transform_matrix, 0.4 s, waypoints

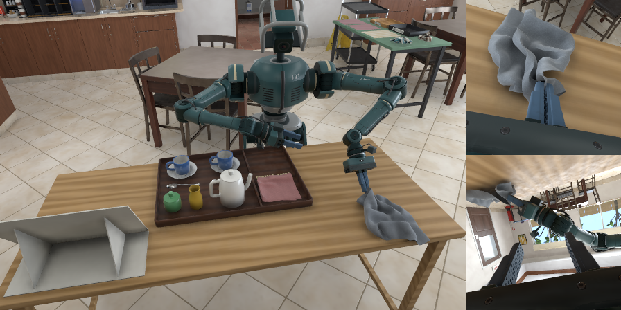R 448 24 208, 11 95 -29, -99 11 0, 61. L 582 270 65, 75 12 -65, 16 -99 1, 2. Base. Camera 1503 -220 863, -83 -1 -56, 1 100 -4
right matrix: -0.032 -0.994 0.105 0.448 -0.292 0.110 0.950 0.024 -0.956 0.000 -0.294 0.208; gripper: 0.061
left matrix: 0.638 0.164 0.753 0.582 0.111 -0.986 0.121 0.270 0.762 0.006 -0.647 0.065; gripper: 0.002
base: 0.000 0.000 0.000

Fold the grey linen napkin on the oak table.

right matrix: -0.031 -0.994 0.106 0.448 -0.294 0.110 0.949 0.024 -0.955 -0.001 -0.296 0.208
left matrix: 0.662 0.164 0.731 0.561 0.113 -0.986 0.120 0.270 0.741 0.003 -0.671 0.115; gripper: 0.004
